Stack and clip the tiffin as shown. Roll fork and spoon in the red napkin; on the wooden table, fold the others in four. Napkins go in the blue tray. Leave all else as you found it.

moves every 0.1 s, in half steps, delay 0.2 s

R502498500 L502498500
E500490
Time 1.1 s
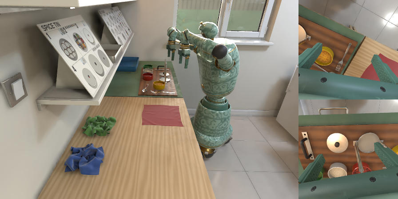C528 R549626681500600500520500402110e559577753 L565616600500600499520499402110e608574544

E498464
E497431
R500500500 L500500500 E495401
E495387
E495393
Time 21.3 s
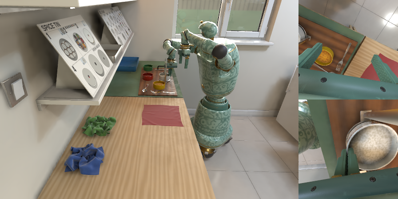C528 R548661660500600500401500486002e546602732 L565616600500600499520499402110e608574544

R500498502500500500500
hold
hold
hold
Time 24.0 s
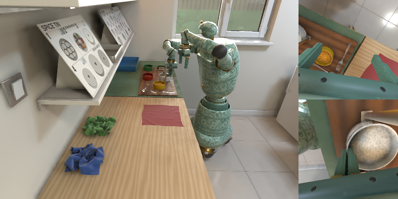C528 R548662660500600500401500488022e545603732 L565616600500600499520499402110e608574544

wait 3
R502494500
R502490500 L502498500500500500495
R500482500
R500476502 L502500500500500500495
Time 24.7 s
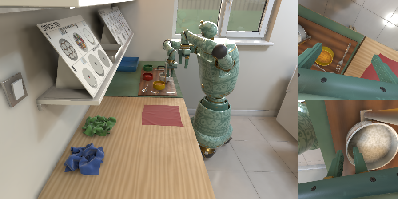C528 R548662660500600500401500488022e546602732 L565616600500600499520499402110e608574545

R502468502 L500500500500504500500
R504458500 L500500500500508500493
R508448500 L502498502500512500500
R510442502 L502498502500518500492
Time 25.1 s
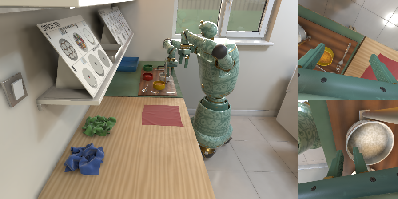C528 R548655660499600500401500488022e546598732 L565616600500600499517499401093e608574544

R512434504 L502498502500524500500
R512428504 L502500500500528500492
R514426502 L502500500500530500500
R514428504 L500498500502532502493
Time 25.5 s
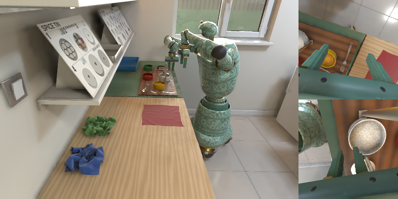C528 R550643661499600500401499488022e548590733 L565616600500600499504499400077e607575544

R510434512 L498498500502532500500
R506442522 L496500500500530500492
R500454538 L494500504500530500500
R495464552 L490498504500530500492
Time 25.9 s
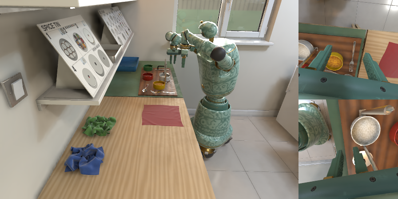C528 R552629663499600500401499488022e551582735 L564616600500600500481500402062e605578544

R491476564 L488498504500530500500
R487482572 L486500504500530502492
R485484574 L486500504500530502500
R485484572 L484500504500530500494
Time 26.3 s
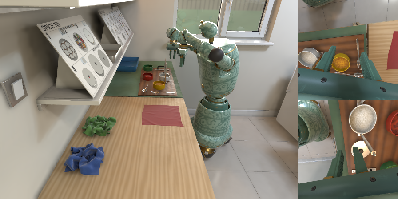C528 R550622676499600500401499488022e556579747 L561616601500600500456500410046e602580545

R479490572 L482502506500530500500
R473496570 L478508510500530500496
R467504568 L472514512500530502500
R461512566 L468520514500530502496e466530518
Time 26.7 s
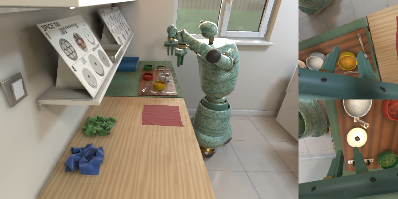C528 R545620691499600500401500488022e562580760 L557617602500600500438501422036e598582547

R455518565500500500500 L468522518500530500500e464534520
R451520563 L466524520500530500496
R449520563 L464524520500530502500
R451520563 L462524520500530502496
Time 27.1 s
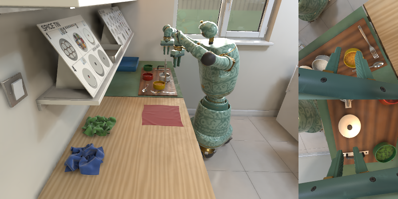C528 R537623703500600500401500488022e567584768 L551621605501600500423501436028e591589551

R451520561 L464526520500530502500
R453524559 L466528520500528500500
R457526551 L470528520500526500500
R461530544 L474532518500524502500
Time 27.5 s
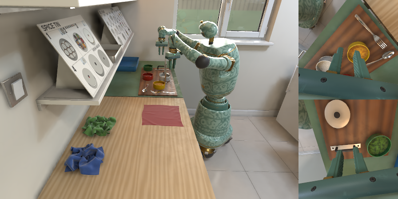C528 R526628716500600500401500488022e569587773 L543627609500600500411500454024e584595557

R466534536 L480536518500522502500
R468538528 L484540518500520502500
R470540524 L484540520500518502500
R472540522 L486540520500518502500
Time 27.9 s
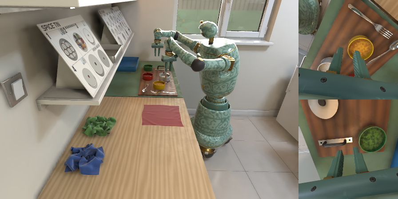C528 R517636726500600500401500488022e569590774 L537635614500600500404500472024e580603561

R476536520 L488536516500516500500
R480530516 L490530514500514500500
R486520512 L492522510500510502500
R490512508 L496514506500506502500
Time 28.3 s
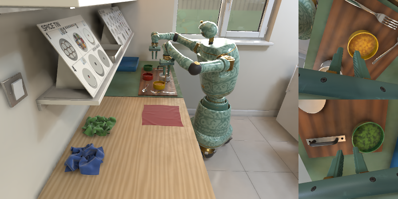C528 R512643730500600501401500488022e568594774 L534642617501600500402500483024e578610565

hold
R500500500 L500500500
hold
hold
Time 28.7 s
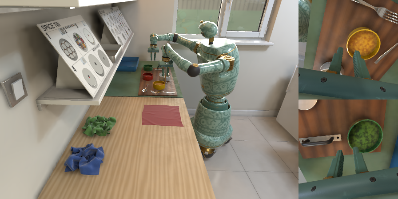C528 R510646731500600501401500488022e568595774 L533645618500600500401500486024e577612566

hold
hold
L502498500
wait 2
R502506500 L502504500
R500514500 L502512500
R500524500 L504526500
R500534500 L504536500
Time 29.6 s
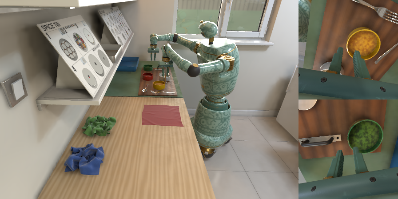C528 R510648731500600501401500488022e568595774 L533647618500600500401500486024e577613566

R502542502 L502542500
R502544502 L502542500
R500542502 L502542500
R500536500 L502538500e504540502
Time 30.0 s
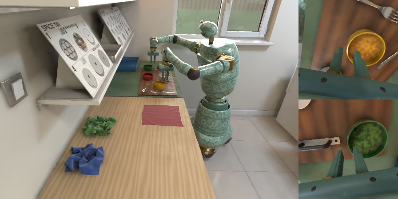C528 R510656731500600501401500488022e567599775 L534655618500600500401500486024e578620565

R500530500 L502530500
R502524500 L502524500
R502514500 L502514500
R502508500 L502510500
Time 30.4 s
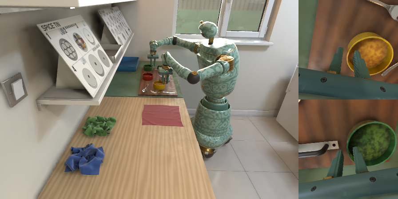C528 R510663731500600501401500488022e567602775 L534662618500600500401500487024e579626566

R500504500
R500502500
hold
hold
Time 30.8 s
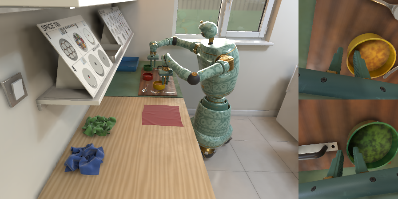C528 R510664731500600501401500488022e567603775 L534663618500600500401500486024e579627566

R502498500500500500478 L502500500500500500476
hold
hold
hold
hold
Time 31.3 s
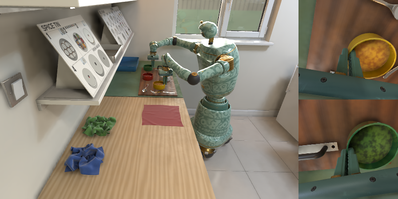C528 R510664731500600501401500488002e567603775 L534663618500600500401500486003e579628566

hold
L500492500
L500484500
L502472500
L502460500
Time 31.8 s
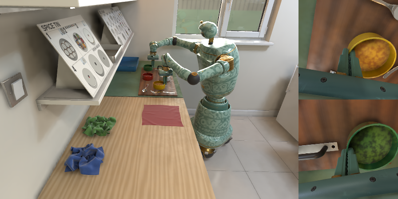C528 R510664731500600501401500488002e567603775 L534661618500600500401500486003e579626566

L502448500
L500442502
L500438504
L502434506
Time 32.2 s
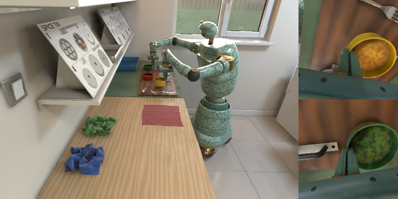C528 R510664731500600501401500488002e567603775 L534651618500600500401500486003e578618565

L502430506
L502428508500502500500
L500424510
L502424510
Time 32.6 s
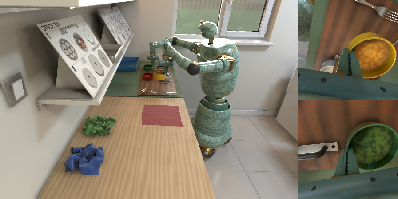C528 R510664731500600501401500488002e567603775 L534636620500600500401500487003e577606566

L502424512
L502426514e510426518
L500434520e508434524
L498444532e502446536
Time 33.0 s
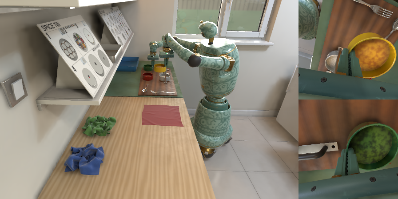C528 R510664731500600501401500488002e567603775 L534621622501600500401501487003e578591570

L495458546500500502500e495466546
L495468558
L495478566
L493482570
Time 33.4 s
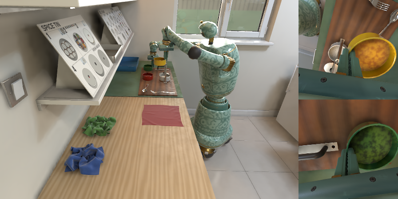C528 R510664731500600501401500488002e567603775 L532613633500600500401500487003e577582580

L493482572
L493484572
L493486566
L495488554
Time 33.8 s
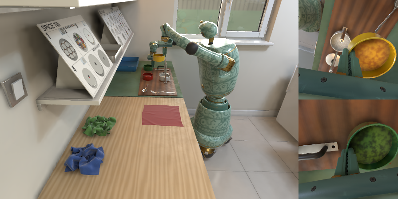C528 R510664731500600501401500488002e567603775 L530610648500600500401500487003e575579595

L496492538
L498494524
L500496512
L500496504
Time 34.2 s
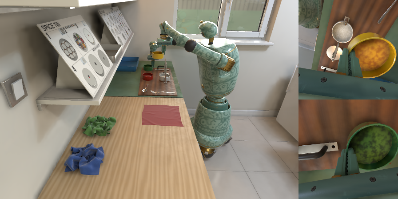C528 R510664731500600501401500488002e567603775 L529608655500600500401500487003e575578605

hold
hold
L510498502
L520498504
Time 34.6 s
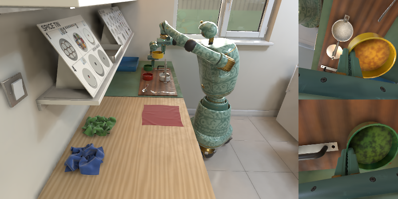C528 R510664731500600501401500488002e567603775 L529608655500600500401500487003e575578606

L534496506
L546496507
L556498507
L562502509
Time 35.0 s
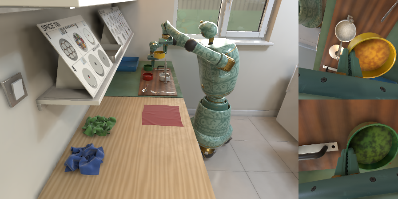C528 R510664731500600501401500488002e567603775 L535608657499600500401499487003e576576602

L556510509
L542518508500500498500
L526528504e490522488
L514536502e486528488
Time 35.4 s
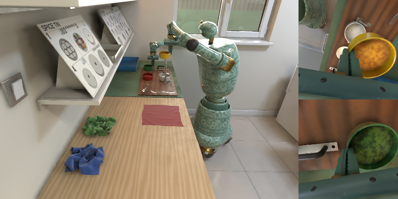C528 R510664731500600501401500488002e567603775 L546611659499600500401499487003e577575596

R500498500 L506546500
L504548500
L502552500
L500552500
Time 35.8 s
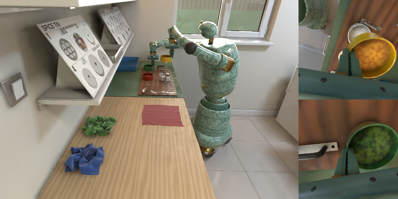C528 R510664731500600501401500488002e567603775 L548622659500600500401500487003e574582594

L502554500
L502552500
L502554500
L502552500e490546496
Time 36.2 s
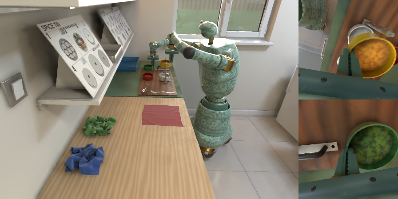C528 R510664731500600501401500488002e567603775 L548634659500600500401500487003e572590592

L500546500
L500538500
L502528500
L502516500
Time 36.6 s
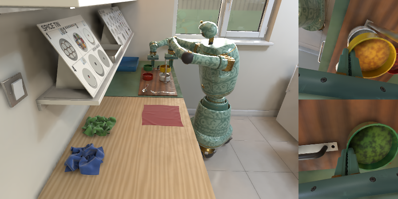C528 R510664731500600501401500488002e567603775 L548643659500600500401500487003e570598591

L502506500
hold
L502498500
hold
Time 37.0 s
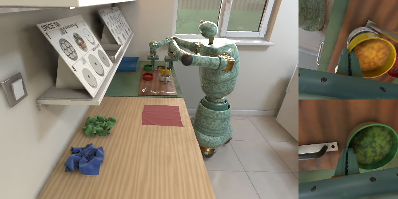C528 R510664731500600501401500488002e567603775 L548645659500600500401500487003e570600591

hold
L500502500
L500506500
L500510500
L502512500
L502512500
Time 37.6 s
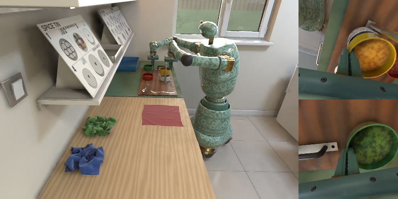C528 R510664731500600501401500488002e567603775 L548647659500600500401500487003e570601591

L500508500
hold
hold
hold
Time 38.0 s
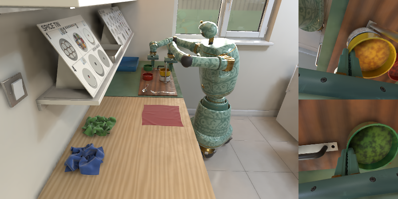C528 R510664731500600501401500488002e567603775 L548649659500600500401500487003e569603591

L502498500
hold
L502500498
L502502498
L502504500
hold
L500502500
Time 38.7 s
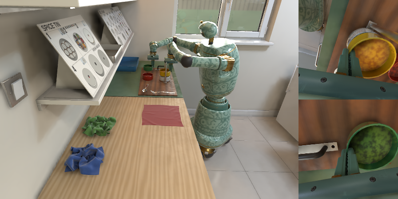C528 R510664731500600501401500488002e567603775 L548650659500600500401500487003e569604591

L500502500
L502504500
L502504500
hold
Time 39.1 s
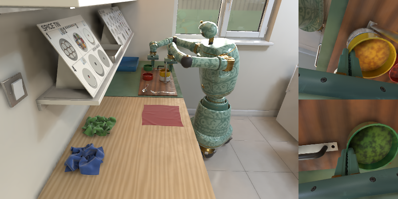C528 R510664731500600501401500488002e567603775 L548651659500600500401500487003e569604591

L500502500
L502502500
L502502500
L502502500
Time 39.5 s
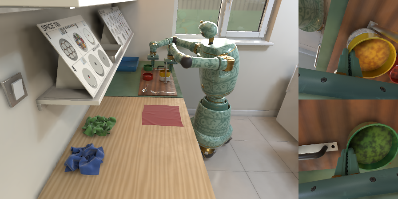C528 R510664731500600501401500488002e567603775 L548652659500600500401500487003e569605591

L500502500
L502502500
L502502500
L502502500
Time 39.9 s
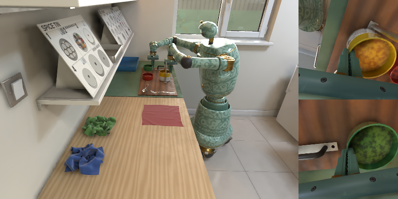C528 R510664731500600501401500488002e567603775 L548653659500600500401500487003e569605591

hold
hold
L502502500500500500519
hold
L502500500
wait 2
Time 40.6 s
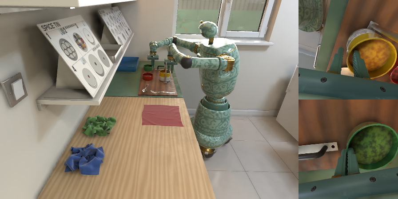C528 R510664731500600501401500488002e567603775 L548653659500600500401500487022e569606591

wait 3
R502494500 L500494500
R502490500 L500490500
R502484500 L502482500
R502478500 L504474500
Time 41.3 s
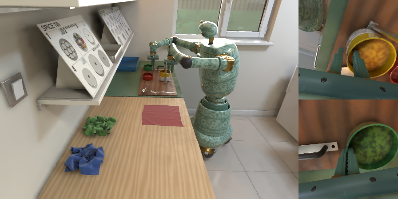C528 R510663731500600501401500488002e567602775 L547652659500600500401500487022e569605591

R502472500 L504466500
R500464500500500502500 L504460500
R502458498 L506454500
R502454498 L508448502
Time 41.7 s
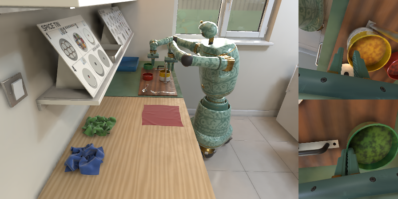C528 R510658731500600501401500488002e567600775 L548645659500600500401500487022e570600591

R502452500 L510444502
R502450500 L512440500
R502450500 L514440500e510462502
R502448498 L514442496500498500500
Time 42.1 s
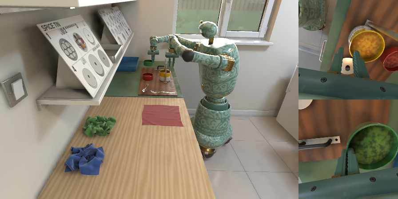C528 R510649731500600501401500488002e568597775 L550634659500600500401500487022e571591592

R504450494 L512452488500496500500
R504452490 L512458474500492500503
R506452486 L514466458500486498500
R508452482 L513474446500482498503
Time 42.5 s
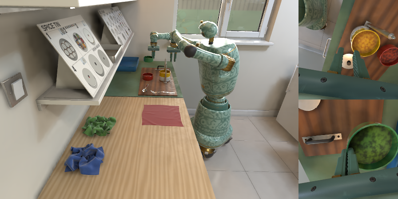C528 R510637730500600501401500488002e568592773 L552622656500600500402500483025e574583590

R510452480 L513482438500480500500
R508452478 L513484434500478500500
R508452478 L511484432500478500500
R510454478 L511484432498478500504
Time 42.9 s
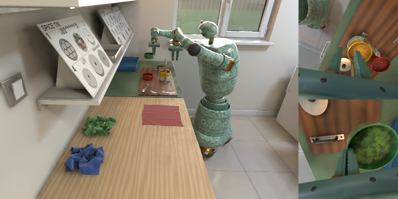C528 R511629726500600501401500488002e567587771 L555619644500600501405500470027e579579578

R510458474 L509490434498476498500e527494448
R510462468 L503494438500474498500
R512470462 L495502440500472500500
R513474456 L491506442498470500500
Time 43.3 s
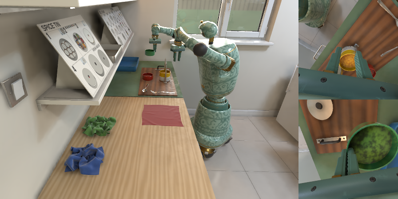C528 R513620720500600501401500488002e566582767 L556617629500600501413500451031e586577566

R513478454 L489510444498468500500
R513480450 L487512446500468500503
R513482448 L485514446500466500500
R513482448 L485514446500466500500
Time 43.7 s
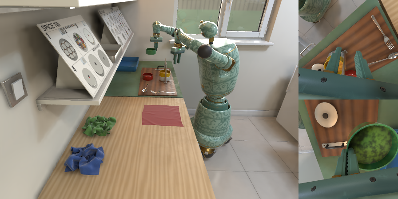C528 R516616711500600501401500488002e564579762 L554619618500600500424500434034e591578558

R513482450 L487512446500466500500
R513482450 L487512446498468500500
R513482450 L485514448498468500500
R513484448 L483516452500468500503
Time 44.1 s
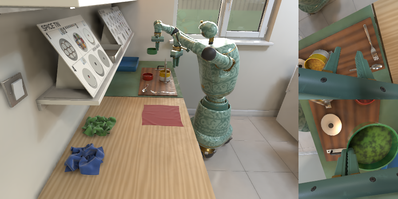C528 R519612699499600501401500488002e561576755 L551623605500600500445500416034e596579551

R515486446 L484520458500468500500
R515488444 L482524464500470500504
R515492442 L480528474500472500500
R515496440 L478530480500474500500
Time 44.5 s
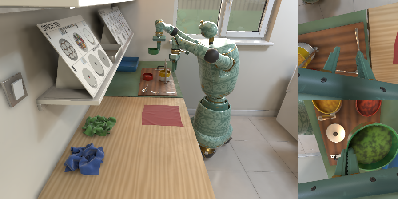C528 R521610689499600501401500488002e559574747 L548627598500600500464501407038e598582547

R515498440 L480532484500474500500
R517498438 L480534486498474500500
R517496438 L478534486498476502500
R515496440 L478534486500476502503
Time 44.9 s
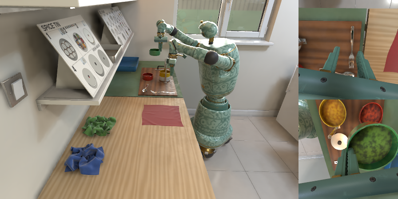C528 R525610674500600501401500488002e556573738 L542635594501600500485500401038e597585547

R513498446 L482530486502478502500
R513498454 L484524488500480500500
R510498468 L488518492500486500500
R506498480 L494510498500492500500
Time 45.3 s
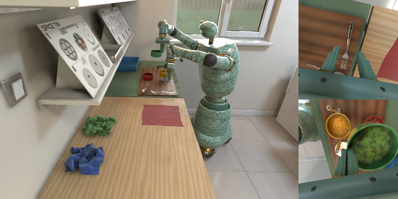C528 R527610664499600501401500488002e554572729 L538641591500600500499500400041e595588547

R504496490 L498504498
hold
hold
hold
